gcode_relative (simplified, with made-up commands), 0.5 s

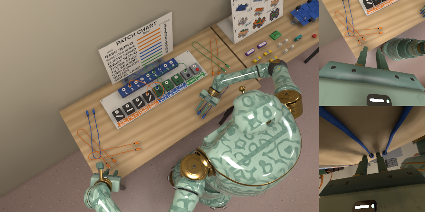R 314 -61 15, -25 78 -58, -95 -31 0, 26. L 243 514 279, 38 -32 -87, -65 -76 0, 26. Base. Camera 35 424 1412, 29 -21 -93, -55 -83 1

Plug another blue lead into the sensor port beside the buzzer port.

T1 G91 G1 X-0.7 Y-0.3 Z2.8 A0.0 B0.0 C0.0 S0.0
